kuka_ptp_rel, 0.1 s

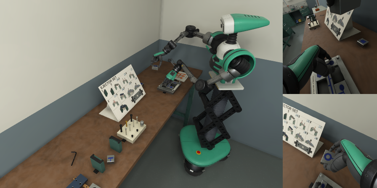R joints 102 54 -103 113 54 -59 99, 543 -131 1095, 15 35 -92, 94 -34 3, 32, tips 14 14 125, 15 77 125, 6 45 63, -10 43 56, -22 42 51. L joints 36 -14 -65 76 -19 -106 124, 449 -128 925, 35 -19 -92, -51 -86 -2, 14, tips 15 -25 124, 15 -64 126, 7 -45 62, -10 -43 56, -22 -42 51. Torso joints 352. Base. Camera 630 1294 1789, 2 -82 -57, -100 -3 0

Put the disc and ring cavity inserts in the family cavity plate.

R: PTP_REL {A1 -0.07, A2 0.03, A3 -0.04, A4 -0.03, A5 -0.05, A6 0.09, A7 0.00}
R: GRIP(16.7)
L: PTP_REL {A1 0.53, A2 -0.77, A3 -0.47, A4 -1.53, A5 0.31, A6 0.27, A7 0.94}
L: GRIP(0.5)
